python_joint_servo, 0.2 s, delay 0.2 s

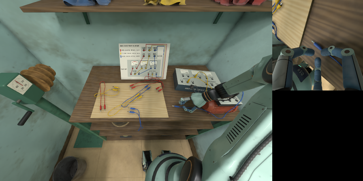R joints 37 25 118 43 57 30, 353 -120 941, 11 55 -83, -14 -82 -56, 19, tips 0 -18 132, 15 9 133, -15 9 132. Torso joints 279. Base. Camera 47 209 1521, 60 -1 -80, -1 -100 0
arm.servo_j([0.642, 0.435, 2.060, 0.751, 0.991, 0.531])
arm.gripper.move(0.019)
arm.move_thumb(0.000, -0.018, 0.132)
arm.move_index(0.015, 0.009, 0.133)
arm.move_middle(-0.015, 0.009, 0.132)
torso.move(0.279)
base.move(0.000, 0.000, 0.000)

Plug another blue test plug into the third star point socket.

arm.servo_j([0.641, 0.451, 2.053, 0.756, 0.996, 0.522])
